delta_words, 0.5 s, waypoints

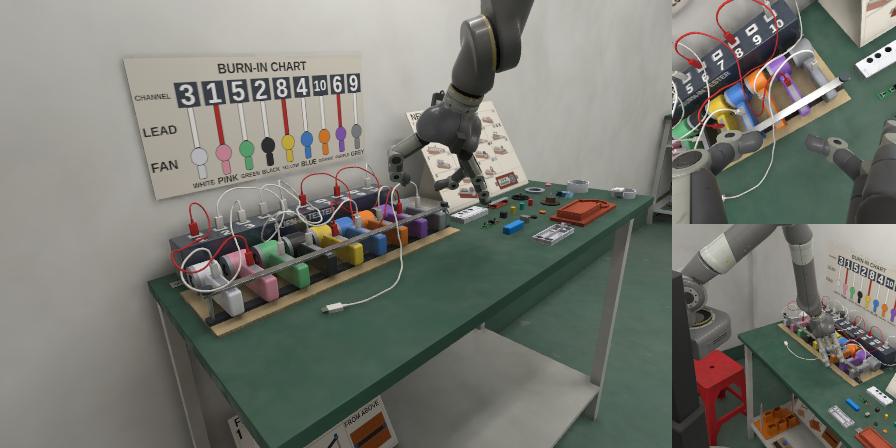R 157 192 760, -28 86 42, 96 26 11, 51, tips 0 -38 161, 30 125 157, 0 36 162, -30 125 157. Base. Camera 341, -2 33 94, 100 7 0

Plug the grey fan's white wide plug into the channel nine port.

R left 68 down 16 near 80 tipnear 22 cw 25 tipleft 5 close 1t500500499i500499501m500500500r500501500 B500500500
